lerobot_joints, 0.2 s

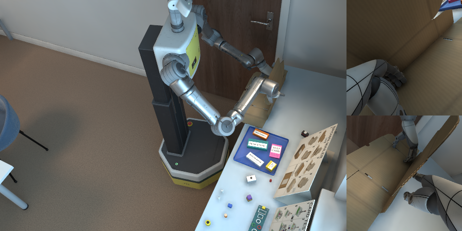R joints 40 22 -54 100 45 -80 -13, 568 -16 907, 5 -30 -95, 20 94 -28, 59, tips 26 88 116, 35 158 101, 6 169 105, -25 160 101. L joints 0 32 -29 107 18 -53 16, 516 261 798, 2 0 -100, -93 36 -2, 79, tips 11 -3 134, 25 -98 135, 7 -98 135, -11 -99 131. Torso joints 863. Base. Camera 620 -1324 2587, -29 54 -79, 94 29 -15
{"right_j1.pos": 40.1, "right_j2.pos": 22.3, "right_j3.pos": -54.1, "right_j4.pos": 100.4, "right_j5.pos": 44.9, "right_j6.pos": -80.0, "right_j7.pos": -12.9, "right_grip.pos": 57, "right_thumb_x.pos": 26.3, "right_thumb_y.pos": 88.0, "right_thumb_z.pos": 116.0, "right_index_x.pos": 35.4, "right_index_y.pos": 157.7, "right_index_z.pos": 101.1, "right_middle_x.pos": 6.3, "right_middle_y.pos": 169.5, "right_middle_z.pos": 105.3, "right_ring_x.pos": -24.6, "right_ring_y.pos": 159.9, "right_ring_z.pos": 100.9, "left_j1.pos": -0.1, "left_j2.pos": 32.3, "left_j3.pos": -29.2, "left_j4.pos": 106.9, "left_j5.pos": 17.7, "left_j6.pos": -52.7, "left_j7.pos": 15.8, "left_grip.pos": 76, "left_thumb_x.pos": 10.8, "left_thumb_y.pos": -3.0, "left_thumb_z.pos": 133.9, "left_index_x.pos": 25.2, "left_index_y.pos": -98.4, "left_index_z.pos": 135.2, "left_middle_x.pos": 7.4, "left_middle_y.pos": -98.4, "left_middle_z.pos": 135.3, "left_ring_x.pos": -11.1, "left_ring_y.pos": -99.4, "left_ring_z.pos": 131.4, "t1.pos": 863.2, "forward.pos": 0.0, "left.pos": 0.0, "turn_left.pos": 0.0}

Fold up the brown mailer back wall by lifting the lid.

{"right_j1.pos": 39.8, "right_j2.pos": 21.8, "right_j3.pos": -56.3, "right_j4.pos": 103.2, "right_j5.pos": 42.5, "right_j6.pos": -83.4, "right_j7.pos": -10.0, "right_grip.pos": 57, "right_thumb_x.pos": 25.9, "right_thumb_y.pos": 88.0, "right_thumb_z.pos": 116.7, "right_index_x.pos": 38.0, "right_index_y.pos": 157.3, "right_index_z.pos": 101.1, "right_middle_x.pos": 6.6, "right_middle_y.pos": 170.0, "right_middle_z.pos": 105.0, "right_ring_x.pos": -25.0, "right_ring_y.pos": 160.0, "right_ring_z.pos": 100.3, "left_j1.pos": -0.6, "left_j2.pos": 31.8, "left_j3.pos": -29.2, "left_j4.pos": 105.5, "left_j5.pos": 17.6, "left_j6.pos": -51.1, "left_j7.pos": 15.5, "left_grip.pos": 79, "left_thumb_x.pos": 10.8, "left_thumb_y.pos": -2.8, "left_thumb_z.pos": 134.7, "left_index_x.pos": 25.2, "left_index_y.pos": -98.2, "left_index_z.pos": 135.2, "left_middle_x.pos": 5.5, "left_middle_y.pos": -102.3, "left_middle_z.pos": 136.3, "left_ring_x.pos": -11.2, "left_ring_y.pos": -99.3, "left_ring_z.pos": 131.4, "t1.pos": 862.4, "forward.pos": 0.0, "left.pos": 0.0, "turn_left.pos": 0.0}
